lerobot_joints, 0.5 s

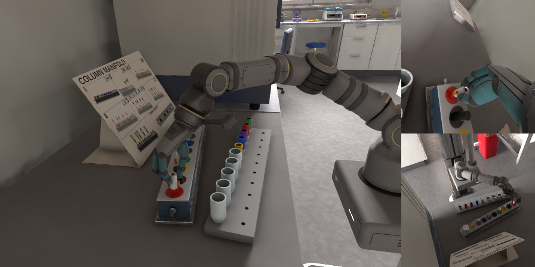R joints -161 -60 -101 66 -59 55 -2, 596 244 100, 3 0 -100, 68 73 2, 12, tips 14 25 105, 21 51 105, 6 48 104. Torso joints 458. Base. Camera 432 689 431, 19 -87 -44, -98 -20 -4
{"j1.pos": -161.3, "j2.pos": -60.4, "j3.pos": -101.0, "j4.pos": 66.1, "j5.pos": -58.9, "j6.pos": 54.6, "j7.pos": -2.1, "grip.pos": 15, "thumb_x.pos": 13.9, "thumb_y.pos": 24.5, "thumb_z.pos": 104.9, "index_x.pos": 20.7, "index_y.pos": 50.5, "index_z.pos": 105.4, "middle_x.pos": 5.7, "middle_y.pos": 48.3, "middle_z.pos": 104.4, "t1.pos": 458.5, "forward.pos": 0.0, "left.pos": 0.0, "turn_left.pos": 0.0}

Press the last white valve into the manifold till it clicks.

{"j1.pos": -144.6, "j2.pos": -51.7, "j3.pos": -94.4, "j4.pos": 79.0, "j5.pos": -54.5, "j6.pos": 55.5, "j7.pos": 3.2, "grip.pos": 58, "thumb_x.pos": 12.6, "thumb_y.pos": 10.4, "thumb_z.pos": 104.9, "index_x.pos": 19.6, "index_y.pos": 68.5, "index_z.pos": 105.4, "middle_x.pos": 5.8, "middle_y.pos": 68.9, "middle_z.pos": 105.3, "t1.pos": 458.5, "forward.pos": 0.2, "left.pos": 0.1, "turn_left.pos": 0.0}
